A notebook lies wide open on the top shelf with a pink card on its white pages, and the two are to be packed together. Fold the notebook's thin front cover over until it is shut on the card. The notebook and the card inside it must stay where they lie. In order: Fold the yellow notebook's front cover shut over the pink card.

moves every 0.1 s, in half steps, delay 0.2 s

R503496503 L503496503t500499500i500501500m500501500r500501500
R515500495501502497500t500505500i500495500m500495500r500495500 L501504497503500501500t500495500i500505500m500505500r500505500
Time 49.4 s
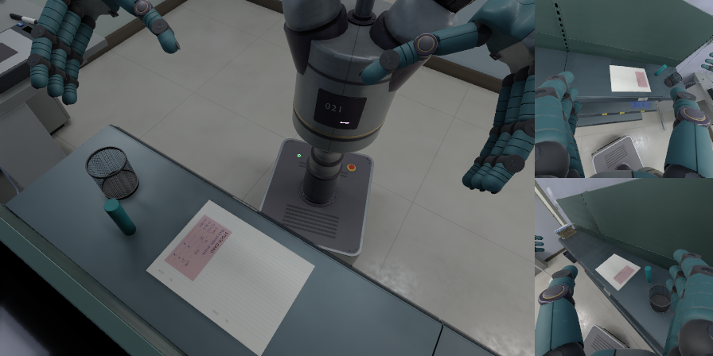C556 R429601383530534411406527479202t500381732i537616735m500616735r463616735e469490499 L568596342432553450429468563202t500620732i537383734m500383734r463383734e665487468

R535508485504504494500 L498514490505500502500t500494500i500506500m500506500r500506500
R560516467507506491500t500510500i500490500m500490500r500490500 L496528480509500505500t500490500i500505500m500505500r500505500
R584524453510506487500t500502501i500499500m500499500r500499500 L492540471511498506500t500496500i500505500m500505500r500505500
R599528446510508483500t500510503i500496501m500496501r500496501 L490548467514498507500t500493500i500509500m500509500r500509500
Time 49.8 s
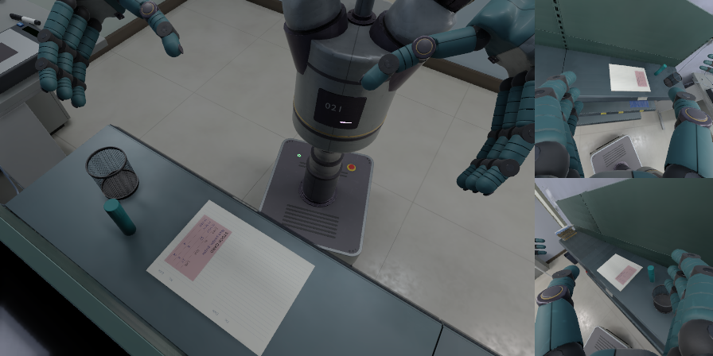C556 R432602382529535411406529480199t500385732i537612735m500612735r463612735e470489499 L567598341431554451429466562199t500615732i537388735m500388735r463388735e664486466

R603530446512510482500t500501499i500497499m500497499r500497499 L488550468515498509500t500497500i500499500m500499500r500499500
R602530449514510481500t500507498i500490499m500490499r500490499 L490548467515498509500t500494502i500502501m500502501r500502501
R603530451513510479500t500506498i500490499m500490499r500490499 L489548470517496508500t500502500i500502500m500502500r500502500
R600532450513510479500t500508499i500488500m500488500r500488500 L489548470516496506500t500497499i500511499m500511499r500511499
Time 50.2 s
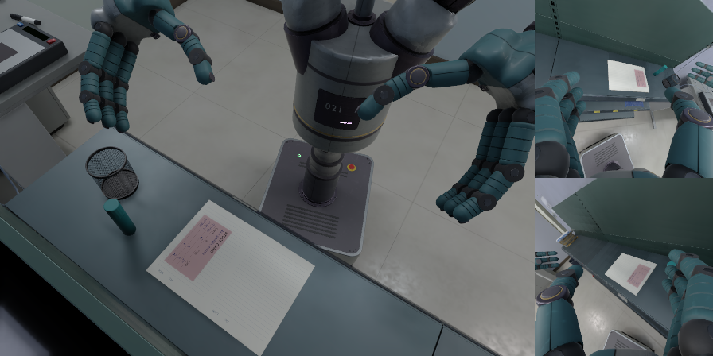C556 R452610369528538412410543490184t500393734i537605735m500605735r463605735e472488498 L564609334428555457431455557186t500607732i537393735m500393735r463393735e658485449

R600534448513510479500t500507500i500495500m500495500r500495500 L487550471516496506500t500491499i500510499m500510499r500510499
R600536448515510478500t500507500i500495500m500495500r500495500 L489552470517498508500t500490499i500510499m500510499r500510499
R600536448516512476500t500503500i500499500m500499500r500499500 L489550470517496508500t500492500i500512500m500512500r500512500
R600538448515512474500t500504502i500493501m500493501r500493501 L490550472517496508500t500494499i500512500m500512500r500512500
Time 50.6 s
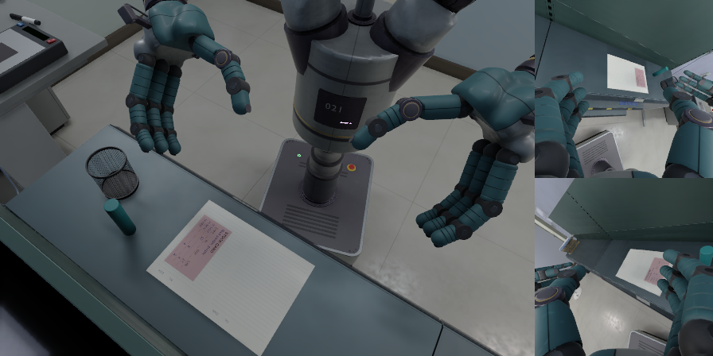C556 R472617358528542413417556501164t500401732i537594734m500594734r463594734e471489494 L561620327426556463433445550169t500601732i537404734m500404734r463404734e651487431

R599540451515512474500t500499499i500498500m500498500r500498500 L489550474517496508500t500494499i500513500m500513500r500513500
R595542452517514473500t500502499 L489552474517498510500t500492499i500513500m500513500r500513500
R592544451518514471500t500510500i500496500m500496500r500496500 L489552474519498509500t500491500i500513500m500513500r500513500
R590544452517514469500t500502500i500501500m500501500r500501500e469536413 L490550476518496507500t500490500i500513500m500513500r500513500
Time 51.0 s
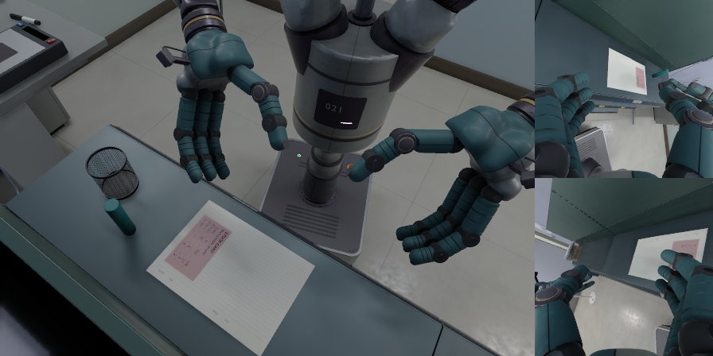C556 R492626347528546416430570515157t500404733i537590735m500590735r463590735e466492483 L559631321423556470437435542146t500593732i537419734m500419734r463419734e645493414

R581546456517514469500e473538412 L490548476517496508500t500490500i500506500m500506500r500506500
R571544463518514471500e479538416 L491546480517496508500t500489500i500507500m500507500r500507500
R565542465518514471500 L492546482519496509500t500488500i500506500m500506500r500506500
R556542469519516468500 L490544482519498509500t500488500i500511500m500511500r500511500
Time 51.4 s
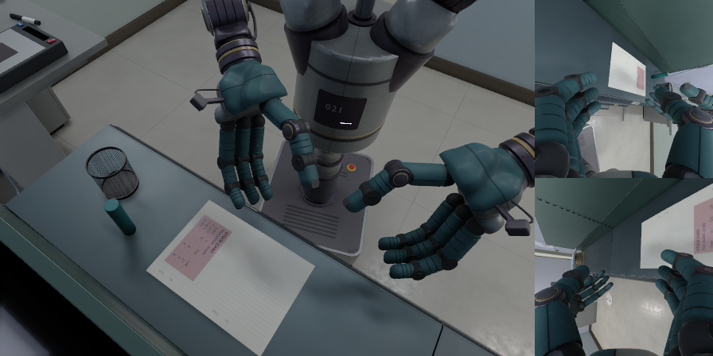C556 R509637337529551419449580532154t500407732i537590735m500590735r463590735e461498467 L556642316419554476441426531123t500583732i537431734m500431734r463431734e639501399

R547544473519516468500 L491546484517498508500t500489500i500512500m500512500r500512500
R536540478516514471500 L492540486514498507500t500488500i500512500m500512500r500512500
R526532484514512477500e494530450 L493534490514496507500t500488500i500511500m500511500r500511500
R516522491512508482500e497520464 L495522493511496506500t500488500i500505500m500505500r500505500
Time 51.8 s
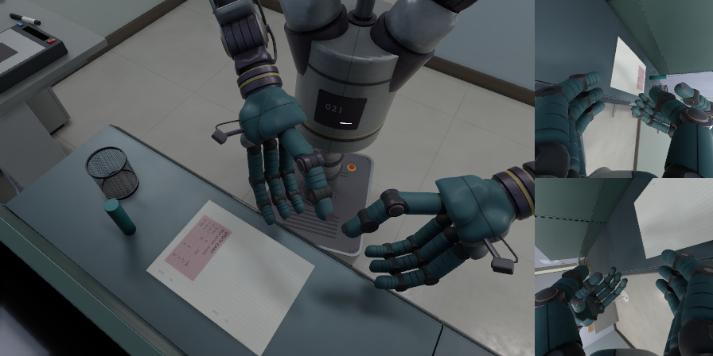C556 R520647331532555423472583548156t500407732i537590735m500590735r463590735e458505452 L554652312416552483446419520098t500569732i537443734m500443734r463443734e636510386

R510516498508506488500 L497516497508498503500t500488500i500505500m500505500r500505500
R502508499503504492500 L500506500t500489500
L501502502t500495499i500505499m500505499r500505499
L501496502500498500500t500499500i500501500m500501500r500501500
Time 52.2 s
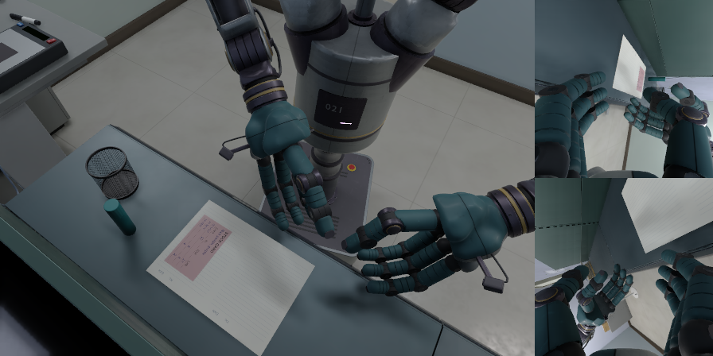C556 R524652329534556425485582555156t500407732i537590735m500590735r463590735e457509445 L553657310414550486449415513076t500556732i537451734m500451734r463451734e635517379

L499496503t500498500
Lt500489499i500504500m500504500r500504500
Lt500498500i500500501m500500501r500500501
Lt500496500i500502500m500502500r500502500
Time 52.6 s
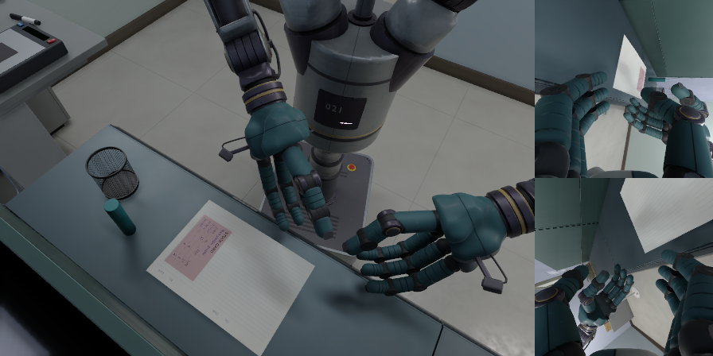C556 R523652329535556425486582555156t500407732i537590735m500590735r463590735e457510445 L553657310414550486449415512070t500552731i537453734m500453734r463453734e635518379

R502494504 L500494504t500503501i500498500m500498500r500498500
hold
hold
hold
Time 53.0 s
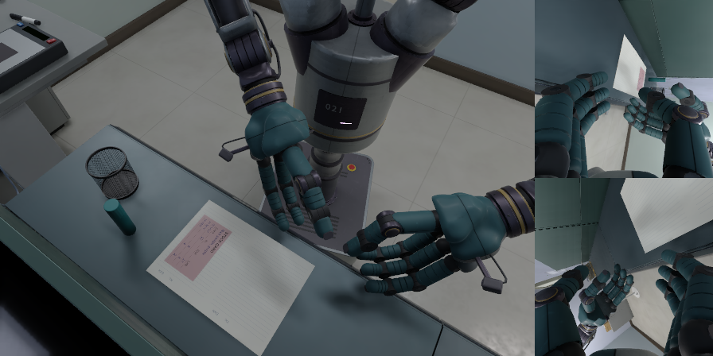C556 R523652329535556425486582555156t500407732i537590735m500590735r463590735e457510445 L553657310415550486448415512064t500547731i537455734m500455734r463455734e635517379

R499498503
hold
R497504503
R496510502
R496514500
R495514498
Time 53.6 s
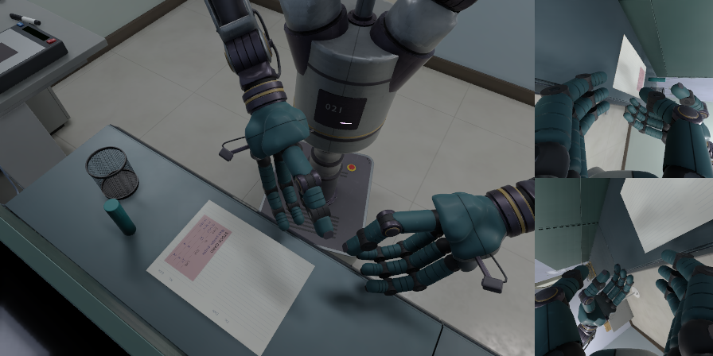C556 R523652329535556425486582555156t500407732i537590735m500590735r463590735e457510445 L553657310415550486448415512067t500549732i537454734m500454734r463454734e635517379

R493514499
R492512497
R493512494
R494510492
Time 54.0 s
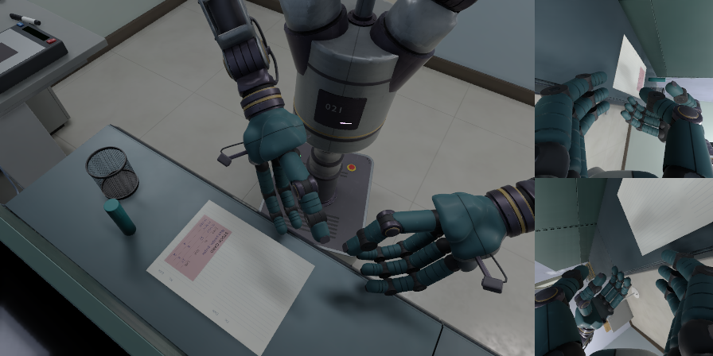C556 R522655328535556425486582555156t500407732i537590735m500590735r463590735e455513442 L553657310415550486448415512067t500549732i537454734m500454734r463454734e635517379

R494506492 L501496502
R495502493
R497498497
R497498497
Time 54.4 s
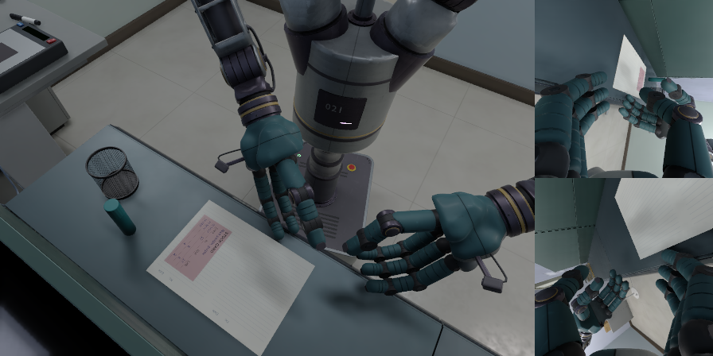C556 R521658326535556425486582555156t500407732i537590735m500590735r463590735e454515440 L553657310415550486448415512067t500549732i537454734m500454734r463454734e635517379

R494496496
hold
R494494501498500496500
R493490505495500493500
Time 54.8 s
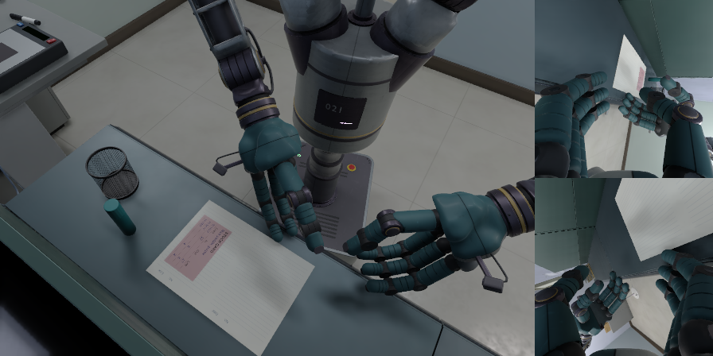C556 R520659325535556425486582555156t500407732i537590735m500590735r463590735e453516439 L553657310415550486448415512067t500549732i537454734m500454734r463454734e635517379

R486486508493500488500
R484484513488500483500 L499496503
R479482516484500479500e424560531
R473482518483498475500 L496496502
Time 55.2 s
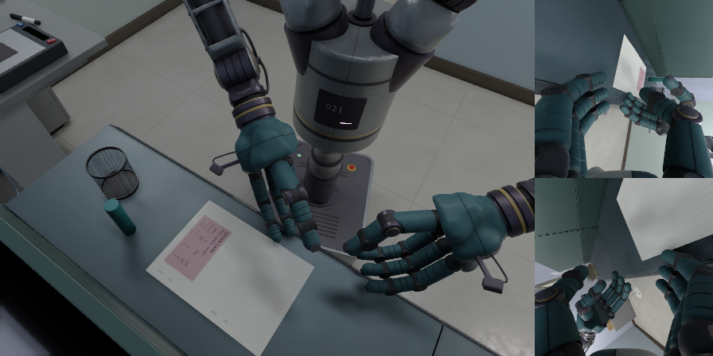C556 R518657325537553424489584553156t500407732i537590735m500590735r463590735e450518442 L553657310414550486449415512067t500549732i537454734m500454734r463454734e635517379

R469482520481498471500 L486498502499500498500
R468480522478498468500 L470500502498502496500e473502492
R469484524478498468500 L452504501499502494500
R466486523478498468500 L439504500501502493500
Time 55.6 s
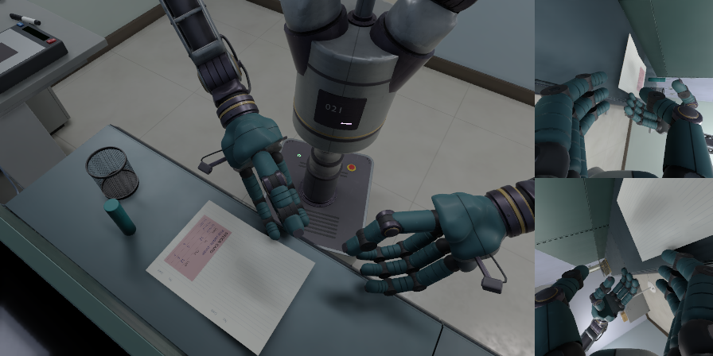C556 R514654328544539419503590544156t500407732i537591735m500591735r463591735e435529449 L552657310415550486448415512067t500549732i537453734m500453734r463453734e634517379

R470488522479498472500 L435504500502502490500
R477492518483500477500 L435504500500502491500
R490494511490500487500 L436506499498502490500
R498496505 L439508500497504488500
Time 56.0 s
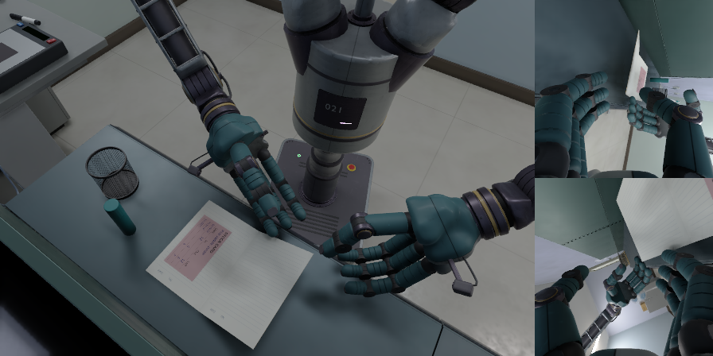C556 R508650332550518415522592532156t500406732i537591735m500591735r463591735e422545457 L541659309417554488444418512067t500549732i537453734m500453734r463453734e627517378

L440504502494506487500
L441502506493508488500
L451500508493508490500
L465498509493508494500
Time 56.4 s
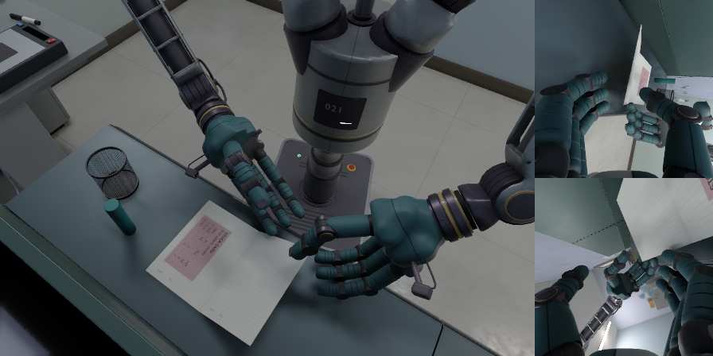C556 R506650333551511414528592528156t500406732i537591735m500591735r463591735e419550458 L528661309421561490439423516067t500549732i537453734m500453734r463453734e617516378

L485498506
L498496505497500499500
L505496502
hold
